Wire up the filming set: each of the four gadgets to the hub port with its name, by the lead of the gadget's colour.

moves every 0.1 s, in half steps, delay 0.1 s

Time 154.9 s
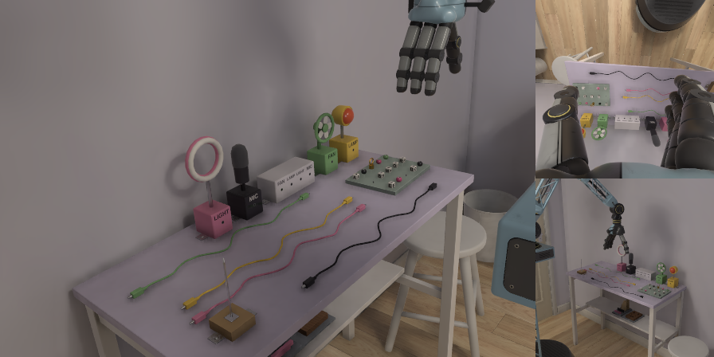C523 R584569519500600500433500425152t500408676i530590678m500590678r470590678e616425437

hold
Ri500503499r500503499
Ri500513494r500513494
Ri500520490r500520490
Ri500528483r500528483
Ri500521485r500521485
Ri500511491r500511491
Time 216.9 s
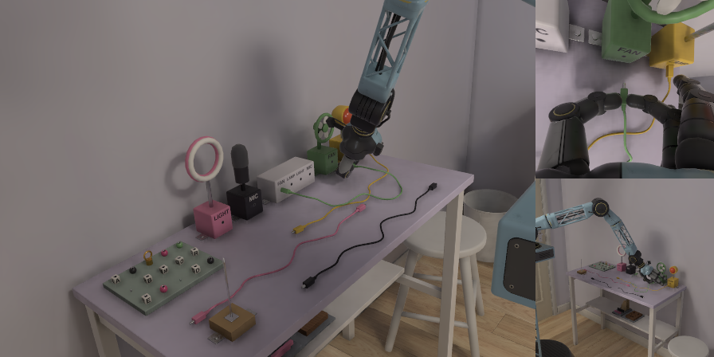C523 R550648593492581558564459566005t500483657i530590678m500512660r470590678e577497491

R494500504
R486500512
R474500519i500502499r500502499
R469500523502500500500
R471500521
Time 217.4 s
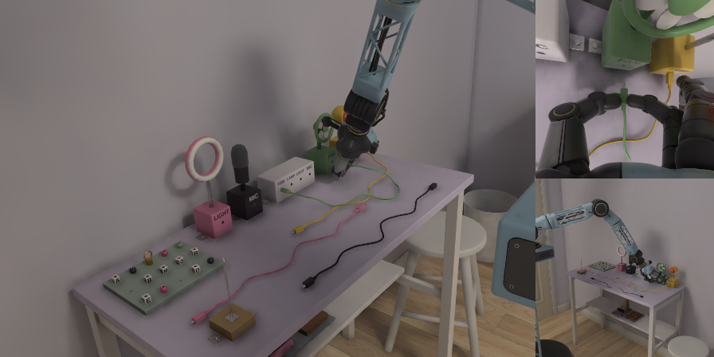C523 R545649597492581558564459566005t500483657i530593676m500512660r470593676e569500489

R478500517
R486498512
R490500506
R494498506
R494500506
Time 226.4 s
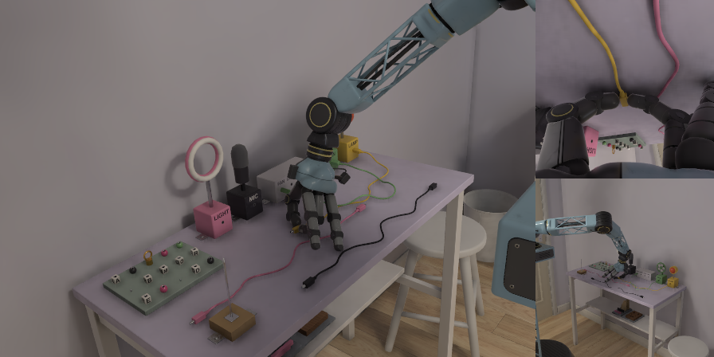C523 R507656521469593481541495409010t500480658i530624657m500513661r470625657e610518498

Rt500509494i500494505m500483488r500496504
R500506496t500516489i500493506m500473479r500493506
Rt500518489i500493506m500471478r500493506
Rt500519490i500492506m500470479r500492506
Rr500492506
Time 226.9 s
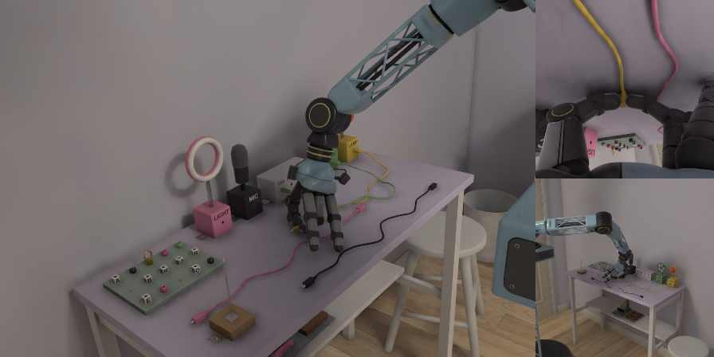C523 R507656521470593480542494409005t500482656i530622659m500511659r470617664e609518498

Ri500492506m500470478r500492506
Rr500492505
Rt500518489i500492506m500469477r500492505
hold
R500498500r500494503
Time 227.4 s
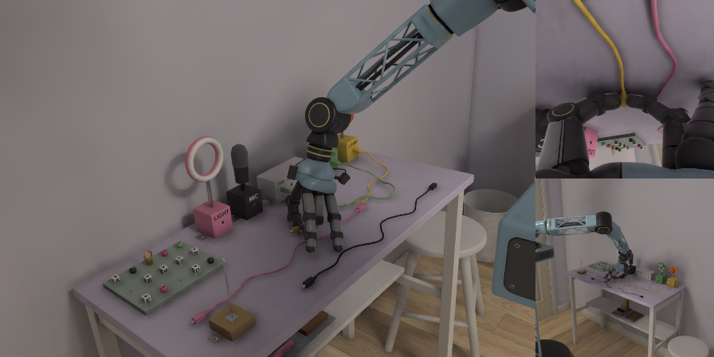C523 R507656521470593480541493409005t500483656i530621660m500511660r470605672e609518498

R500488500
R502466504502502502500i500492506r500495502
R506444512500506502500i500492505r500495502
R515424526496516502500t500515491i500492505m500473480r500494503
R521420537490526502500t500512494i500492505m500477485r500491504e546464491
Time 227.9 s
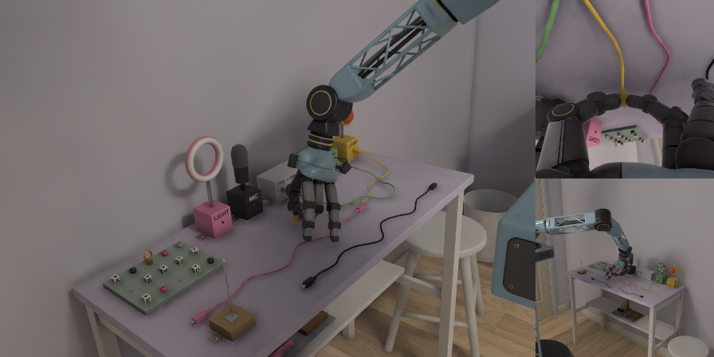C523 R508645523468593481536493407005t500483656i530610668m500511660r470597675e613510497

R521434549484536502500t500509496i500492505m500482489
R519460554480544503500t500511495i500492505m500480487r500496501
R513480554480548505500t500513493i500491504m500477484r500501499
R511490554480550505500t500515492i500491504m500474482r500503499
R509494552478550503500t500517490m500472479r500503499
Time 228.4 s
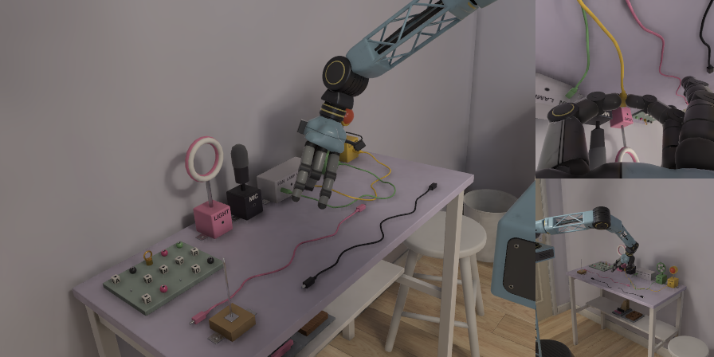C523 R513635537457588481497478403005t500483657i530597675m500511660r470592677e622509496

R507498552478552503500t500519489m500469476r500502499
R509504552480552503500i500499501
R515510552480550505500t500518489
R519530552482548504500r500501500
R519552550484544502500
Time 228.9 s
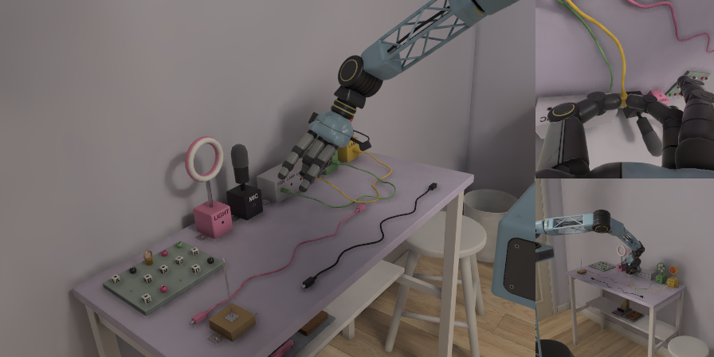C523 R516637551447584486455459421005t500483657i530594676m500511660r470594676e624515496

R507560544488534502500
R493554536492522502500
R487536524496512500500
R486516512
R492504504
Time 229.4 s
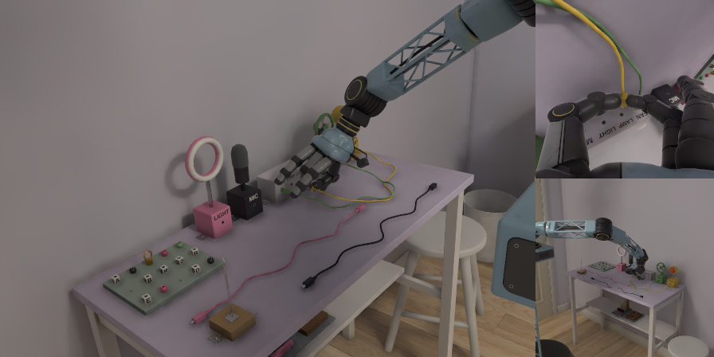C523 R515649560444582490442453434005t500483657i530594677m500511660r470594677e620526498

Rt500515491i500499500m500473480r500498501
Rt500512493i500494502m500477484r500494502
R500498500t500509496i500494502m500482489
Rt500507496i500498501m500484490r500497501
Ri500502499r500502499
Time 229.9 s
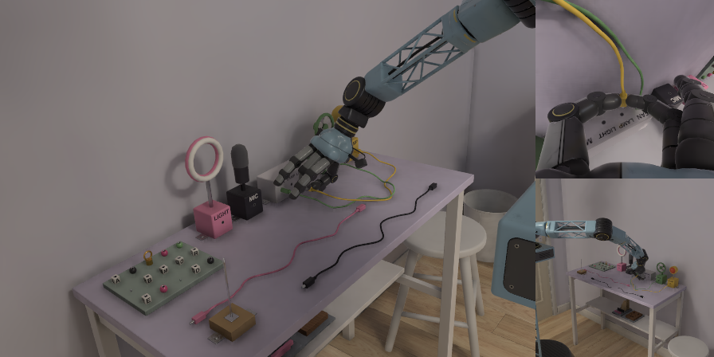C523 R515649560444582491442453434006t500482657i530589678m500511660r470589678e620526498

R498500500
R492500506t500508496i500504499r500504499
R484500512
R478500519500502500500
R474500519
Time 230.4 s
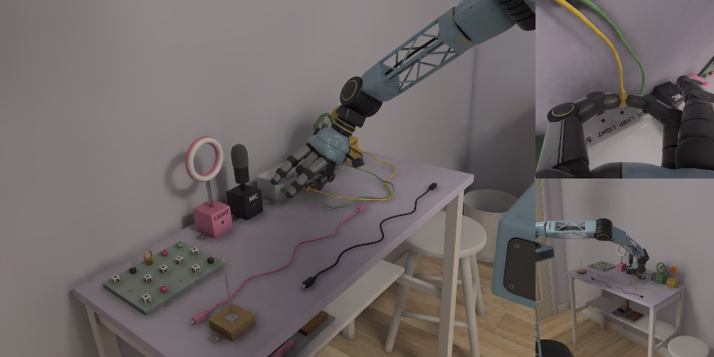C523 R512649563444582491442453434006t500482657i530594677m500511660r470594677e617528498

R480500515502502500500
R490500510
R494498506
R492500504
R490502506
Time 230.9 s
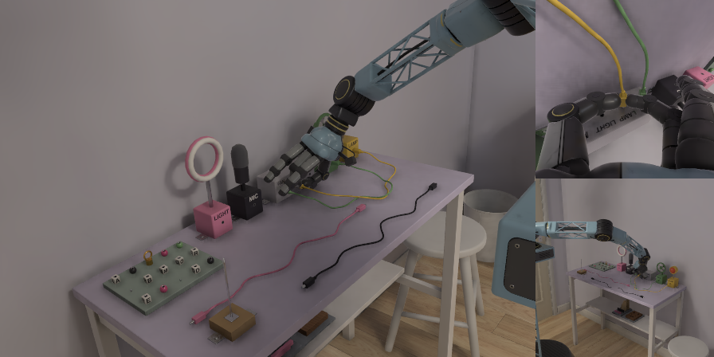C523 R509649566444582492441453434006t500482657i530594677m500511660r470594677e613530499

R490502508
R486502510t500509496i500501499m500483489r500501499
R482502510t500511495m500480487
R482502510t500513494m500477485
R484502510t500515492m500475482
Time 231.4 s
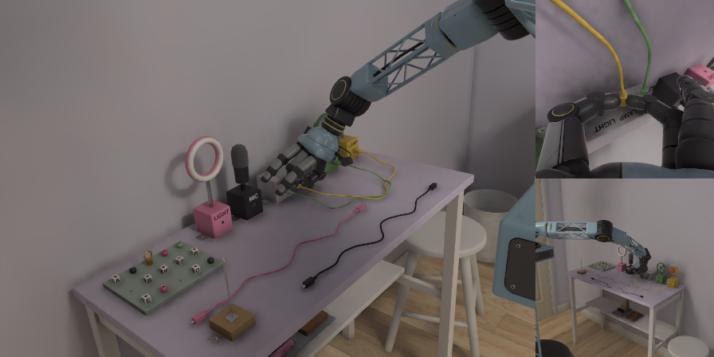C523 R507649567444582492441453434005t500482656i530595676m500511659r470594676e610532499

R488502508t500517490m500472480
Rt500519489m500470477
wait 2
R494500504t500510495m500483490
R498500502t500499500m500499500
R498500500m500500501
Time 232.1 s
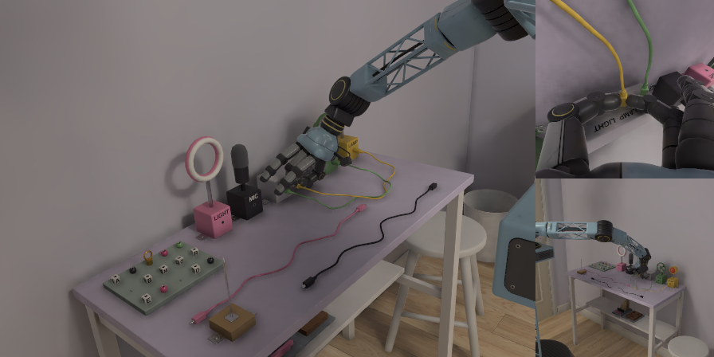C523 R507649567444582492441453434006t500482656i530595676m500512660r470595676e611531499

R498500500t500499500m500501500
Rt500499500
R500500498m500501499
R506498492t500495500i500502499m500505499r500502499
R514492486500502500500t500490501i500515492m500512500r500515492
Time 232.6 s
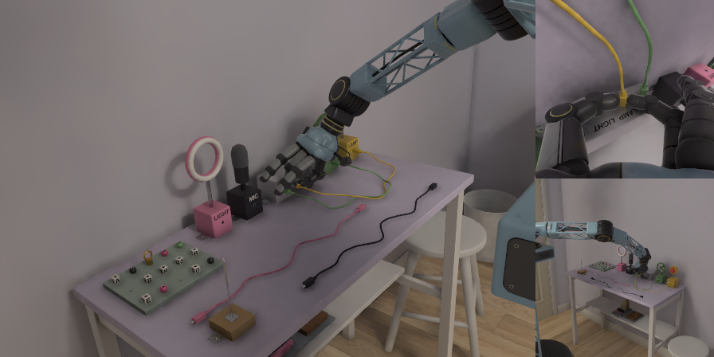C523 R507649567444582492441453434012t500479656i530595676m500514659r470595676e611531499

R529476473500510498500t500489501i500520489r500517491
R543462463500520494500t500494501i500520488m500506500r500516490
R547458459498532490500t500499501i500514490m500502500r500515489e544398485
R545468461498542488500t500502501i500510492r500513490e524400483
R539484469498548486500i500507494
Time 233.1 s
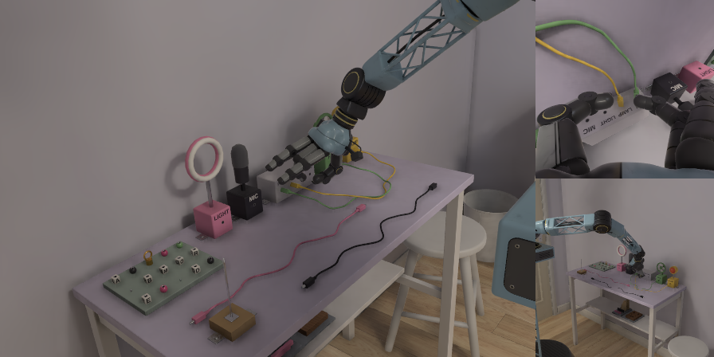C523 R517641558449586504425457450029t500471657i530620661m500524660r470619661e621509496

R533494475498552486500r500505496
R529500477498552484500t500501500
R531500479498552484500
R530498481498548484500
R526498483500544486500e377436459
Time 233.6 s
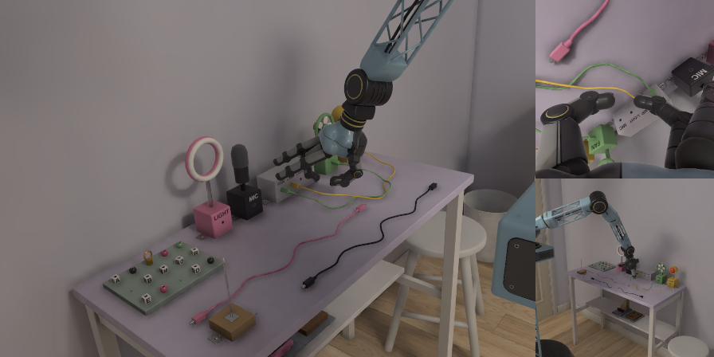C523 R527641552466591523406467493028t500473658i530624657m500524660r470624657e596483488

R524500485500542486500e379452457
R524502485500542486500e375464455
R522500485498542486500
R522500485498542484500
R524502485500542484500
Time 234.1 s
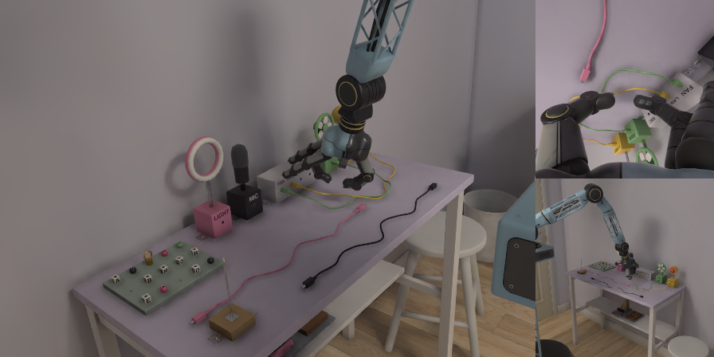C523 R535641548487594530408477531028t500473658i530624657m500524660r470624657e567473478

R522500483500546484500e382500445
R526500483498550484500
R530502483498554482500
R528504481498554482500
R522506483500550482500
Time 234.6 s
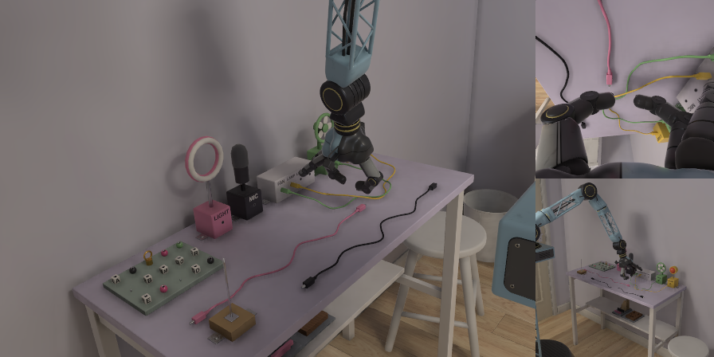C523 R543641544513595529430488570028t500473658i530624657m500524660r470624657e542475465

R520514485500546484500
R514522490498536486500
R504524496498522490500
R500520498500512494500
hold
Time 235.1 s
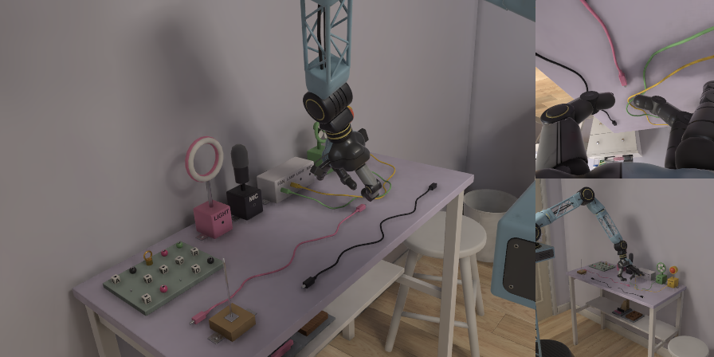C523 R547645542529593522452494587028t500473658i530624657m500524660r470624657e529485461

hold
hold
hold
R500512502
R500524502498498500500
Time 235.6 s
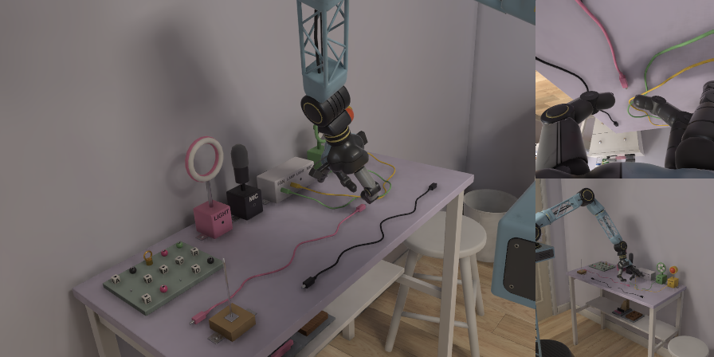C523 R547646542529593522452494587028t500473658i530624657m500524660r470624657e528486461

R500534502
R500536500
R498532500
R498528500t500502500m500499500
R500522500t500505500m500496500
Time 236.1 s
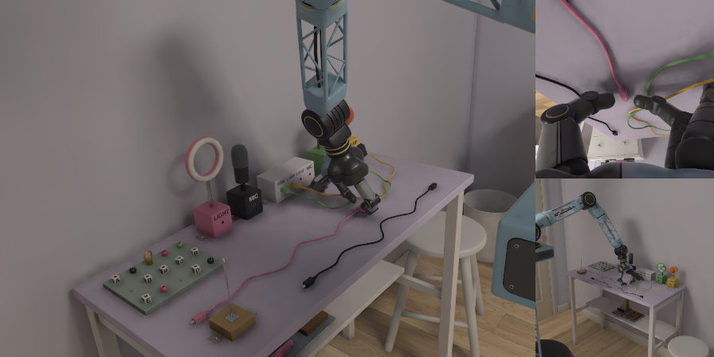C523 R547655542529593522451495587028t500473658i530624657m500524660r470624657e527493464

R500516498
R500508498t500504500m500496500
Rm500496501
Rt500502501m500496501
Rt500502501m500495500
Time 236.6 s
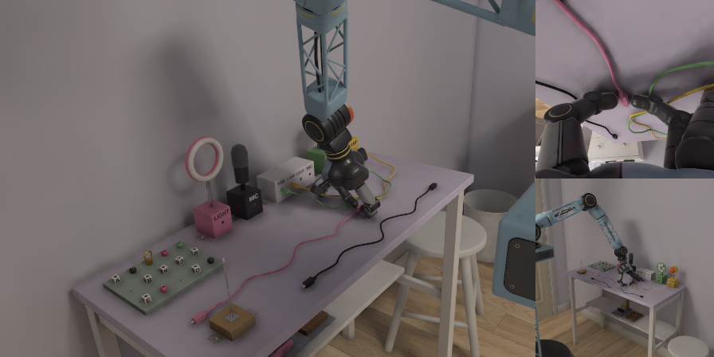C523 R547656542529593521451495587017t500478657i530625657m500518660r470624657e527494464

Rt500503501m500495500
Rt500503501m500495500
Rt500503501m500495500
Rt500502499i500499501m500494497
Rt500510495i500494505m500482489r500495505
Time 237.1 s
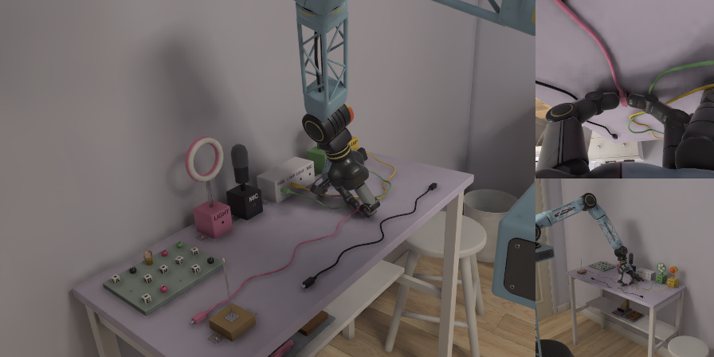C523 R547656542529593521451495587010t500480657i530625657m500513660r470624657e527494464

Rt500518490i500493506m500472479r500493506
R500506500500498500500t500520489i500493506m500470477r500493506
Ri500493506m500470478r500492506
Ri500492506r500492506
Rt500519489m500469477r500492506
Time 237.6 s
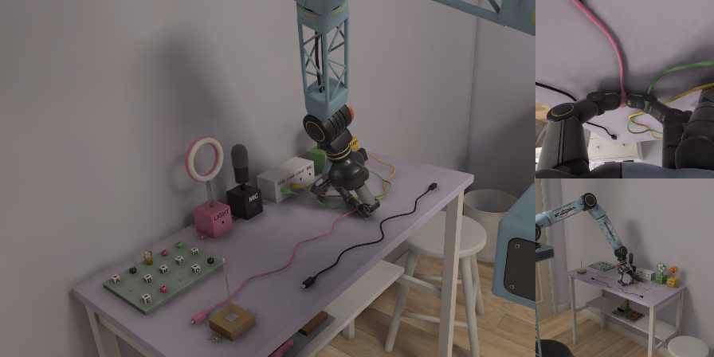C523 R547656542528593522451494587005t500482656i530622659m500511659r470614666e528494464

R500504498t500520489i500492506r500492505
R500500498r500493505
R504492500498500498500
R514482510t500520488i500492506m500468476r500496502
R527470525498498498500i500492506r500502499
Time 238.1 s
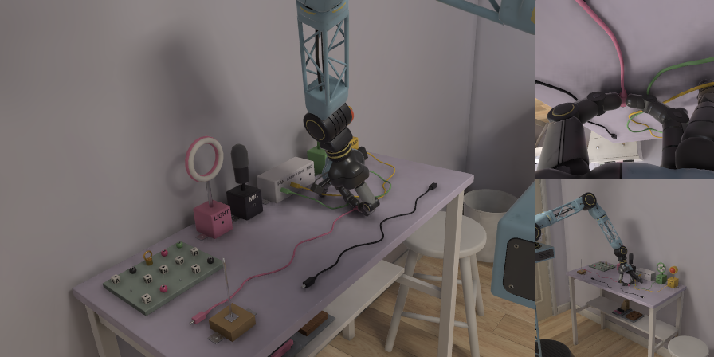C523 R548654543528593522450494587005t500483657i530616664m500511660r470604673e529493464

R547464551500496500500t500517490i500492505m500471480r500501499
R568462570500494502500t500514492i500492505m500475484r500497502
R580460580498488504500i500492505r500497501
R582456582500480506500t500516491i500492505m500472481r500498501
R572454574502472510500t500518489i500492505m500470478e611460543
